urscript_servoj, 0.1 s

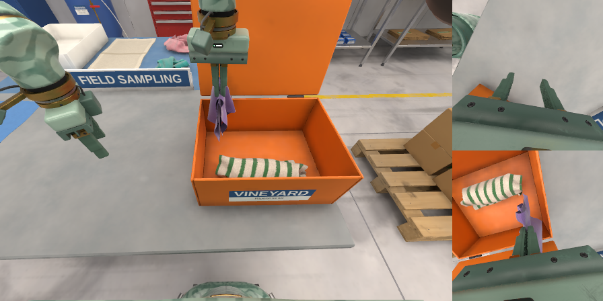R joints 128 0 -113 66 -85 99 -151, 533 14 228, 0 0 -100, 3 100 0, 3. L joints 131 61 -118 120 -108 100 -37, 426 286 163, 1 0 -100, 87 49 0, 55. Torso joints 289. Base. Head 0 52. Camera 161 0 468, 62 0 -78, 0 -100 0
servoj([2.2304, 0.0073, -1.9804, 1.1603, -1.4802, 1.7288, -2.6314]) # right
rq_move(248) # right
servoj([2.2893, 1.0679, -2.0547, 2.0882, -1.8795, 1.7433, -0.6533]) # left
rq_move(129) # left
set_torso([0.289])
set_base([0.000, 0.000, 0.0000])
set_head([-0.0003, 0.8996])

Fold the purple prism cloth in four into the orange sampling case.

servoj([2.1750, 0.0069, -1.9883, 1.1813, -1.4995, 1.6644, -2.5833]) # right
rq_move(255) # right
set_base([0.000, 0.000, 0.0001])
